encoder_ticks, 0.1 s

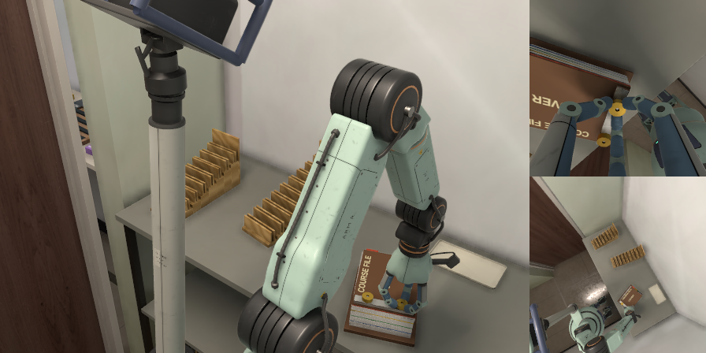R joints 8 16 129 2 29 161, 355 -51 104, 0 0 -100, -99 -16 0, 17, tips 0 -17 145, 13 8 145, -16 8 146. Torso joints 300. Base. Camera -500 -321 949, 68 51 -53, 61 -79 0
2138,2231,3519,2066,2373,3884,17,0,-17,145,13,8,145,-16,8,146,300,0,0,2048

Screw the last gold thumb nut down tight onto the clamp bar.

2137,2230,3517,2065,2375,3954,13,0,-18,145,14,8,145,-17,8,146,300,0,0,2048
